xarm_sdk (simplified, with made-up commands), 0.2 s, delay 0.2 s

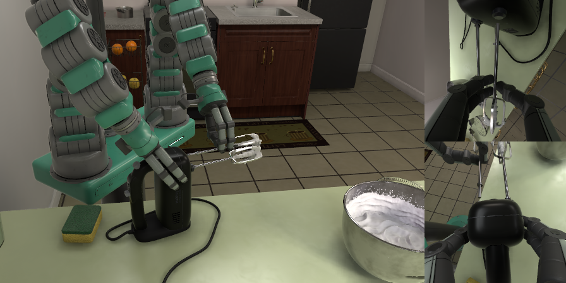R 477 -328 149, 29 46 -84, 85 -53 0, 72, tips 0 -45 145, 12 44 147, -12 45 146. L 531 -191 163, 54 -35 -76, -65 40 -65, 1, tips 0 9 144, 12 -9 146, -12 -9 146. Camera 925 -913 612, -45 76 -47, 85 52 3
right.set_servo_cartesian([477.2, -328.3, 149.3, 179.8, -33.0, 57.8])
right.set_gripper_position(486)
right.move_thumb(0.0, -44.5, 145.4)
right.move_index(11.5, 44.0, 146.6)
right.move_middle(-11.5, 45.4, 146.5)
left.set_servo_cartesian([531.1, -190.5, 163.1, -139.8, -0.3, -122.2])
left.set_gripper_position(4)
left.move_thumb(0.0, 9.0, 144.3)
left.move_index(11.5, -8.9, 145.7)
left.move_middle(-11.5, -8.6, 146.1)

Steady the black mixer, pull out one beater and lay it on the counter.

right.set_servo_cartesian([477.3, -328.5, 149.3, 179.8, -33.0, 57.8])
right.set_gripper_position(387)
right.move_thumb(0.0, -14.8, 139.6)
right.move_index(11.5, 21.3, 143.5)
right.move_middle(-11.5, 21.1, 143.5)
left.set_servo_cartesian([537.7, -180.2, 162.5, -139.9, -0.1, -122.2])
left.set_gripper_position(0)
left.move_thumb(0.0, -5.2, 137.2)
left.move_index(11.5, 2.7, 140.5)
left.move_middle(-11.5, 2.3, 140.7)
